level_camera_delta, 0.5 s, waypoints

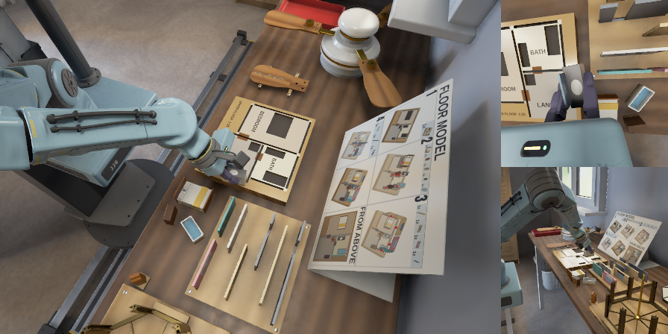R -37 571 300, 55 83 -14, -24 0 -97, 21. Base. Camera 688, 0 87 50, 100 0 0

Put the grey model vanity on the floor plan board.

R584503589500513500494 B500500500
